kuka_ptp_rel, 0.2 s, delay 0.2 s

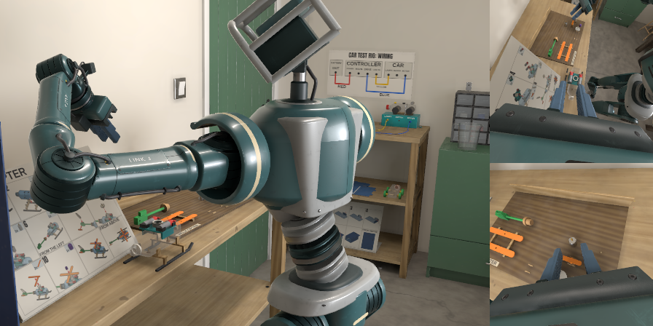R joints 60 66 -68 96 -89 42 -19, 564 -287 947, 54 46 -71, 65 -76 0, 36. L joints 103 86 -72 116 -47 81 -35, 358 265 1193, 20 -67 -71, -96 -27 -1, 21. Torso joints 407. Base. Camera -645 951 1423, 64 -73 -24, -75 -66 2

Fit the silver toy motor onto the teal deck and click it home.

R: PTP_REL {A1 0.12, A2 -3.00, A3 -0.43, A4 -2.61, A5 -1.31, A6 -0.21, A7 0.30}
L: PTP_REL {A1 -0.02, A2 -0.03, A3 -0.02, A4 -0.05, A5 -0.01, A6 0.00, A7 -0.03}
